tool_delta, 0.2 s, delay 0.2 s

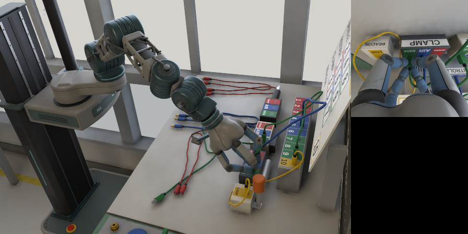R 125 697 707, 57 79 -22, 78 -46 42, 11, tips 0 -18 156, 19 0 156, 0 12 153, -11 0 152. Base. Camera 1634, -7 59 81, 99 12 0

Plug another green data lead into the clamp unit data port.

R506494516497497501489t500525485i463500473m500472479r526500480 B500500500
